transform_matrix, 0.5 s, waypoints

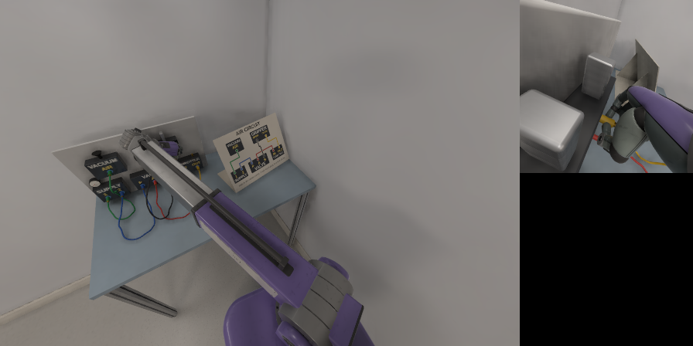R 833 286 184, 33 4 -94, 12 -99 0, 0, tips 16 37 104, 19 58 102, 7 32 70, -8 29 64, -17 31 56. Base. Camera 28 141 775, 65 -26 -72, -37 -93 0
matrix: 0.935 0.121 0.332 0.833 0.115 -0.993 0.038 0.286 0.334 0.002 -0.942 0.184; gripper: 0.000; thumb: 0.016 0.037 0.104; index: 0.019 0.058 0.102; middle: 0.007 0.032 0.070; ring: -0.008 0.029 0.064; little: -0.017 0.031 0.056
base: 0.000 0.000 0.000

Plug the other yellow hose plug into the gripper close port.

matrix: 0.938 0.128 0.323 0.840 0.122 -0.992 0.040 0.290 0.325 0.002 -0.946 0.182; gripper: 0.001; thumb: 0.021 0.056 0.090; index: 0.024 0.039 0.088; middle: 0.007 0.033 0.070; ring: -0.008 0.029 0.063; little: -0.017 0.031 0.057
base: 0.000 -0.001 0.000
